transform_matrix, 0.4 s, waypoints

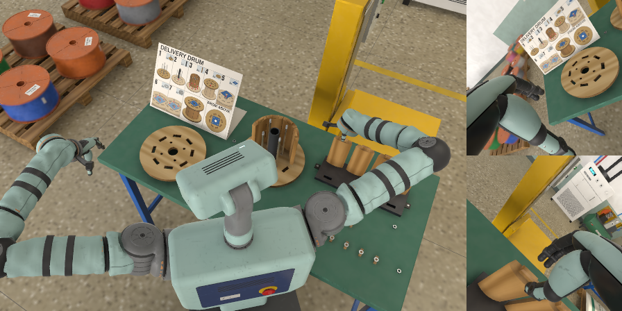R 435 -489 211, 0 0 -100, 76 -64 0, 34, tips 13 16 104, 18 63 106, 3 63 105. L 398 379 346, 0 0 -100, -94 34 0, 81, tips 13 10 103, 18 -89 104, 3 -90 105. Base. Camera -323 62 1289, 57 -9 -82, -18 -98 -1
right matrix: 0.644 0.765 -0.001 0.435 0.765 -0.644 -0.002 -0.489 -0.002 0.001 -1.000 0.211; gripper: 0.034; thumb: 0.013 0.016 0.104; index: 0.018 0.063 0.106; middle: 0.003 0.063 0.105
left matrix: -0.338 -0.941 0.002 0.398 -0.941 0.338 -0.001 0.379 0.001 -0.002 -1.000 0.346; gripper: 0.081; thumb: 0.013 0.010 0.103; index: 0.018 -0.089 0.104; middle: 0.003 -0.090 0.105
base: 0.000 0.000 0.000

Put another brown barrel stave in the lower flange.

right matrix: 0.651 0.759 -0.002 0.437 0.759 -0.651 -0.002 -0.486 -0.003 0.000 -1.000 0.166; gripper: 0.035; index: 0.018 0.063 0.105
left matrix: -0.338 -0.941 0.002 0.398 -0.941 0.338 -0.001 0.379 0.000 -0.002 -1.000 0.346
